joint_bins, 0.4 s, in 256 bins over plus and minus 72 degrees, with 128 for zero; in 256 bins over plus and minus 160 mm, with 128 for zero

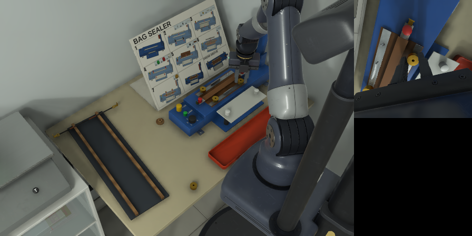R joints 39 46 92 0 42 14, 408 -278 87, 0 0 -100, -80 -60 0, 24. Torso joints 532. Base. Camera -176 714 1185, 44 -47 -76, -73 -68 0

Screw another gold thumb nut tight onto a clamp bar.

128 128 129 128 127 215 42 128 128 128 128
